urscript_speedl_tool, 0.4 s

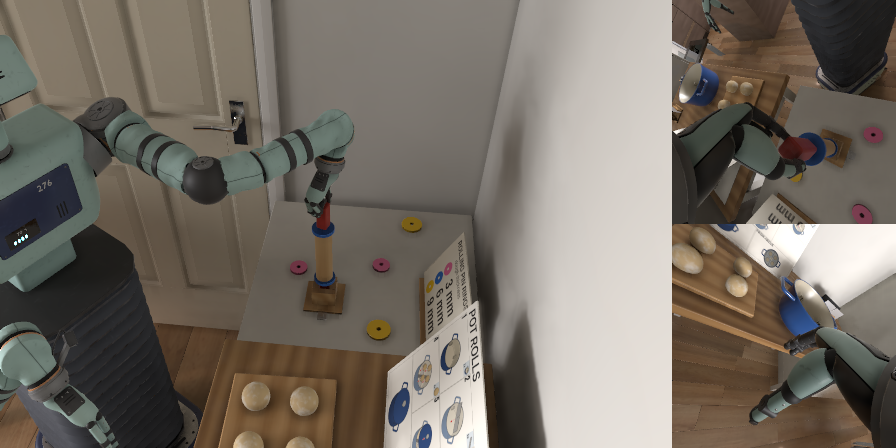R -422 1021 546, 0 100 0, 81 0 -59, 81, tips 13 -10 103, 18 89 104, 3 90 105. L -27 941 1048, 18 94 28, 51 -33 79, 19, tips 13 -16 105, 14 -57 106, 6 -37 53. Base. Camera 1262, 0 69 73, 100 0 0

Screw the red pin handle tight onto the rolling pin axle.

speedl(in_tool([0.001, 0.000, 0.000, 0.00, 0.00, 0.00]), a=5) # right
rq_move(0) # right
set_thumb([0.000, 0.000, 0.000]) # right
set_index([0.000, 0.000, 0.000]) # right
set_middle([0.000, 0.000, 0.000]) # right
speedl(in_tool([-0.007, 0.008, -0.031, -0.02, 0.47, -1.33]), a=5) # left
rq_move(138) # left
set_thumb([0.000, 0.025, 0.000]) # left
set_index([-0.003, -0.036, 0.000]) # left
set_middle([0.000, 0.001, 0.017]) # left
set_base([0.000, 0.000, 0.000])
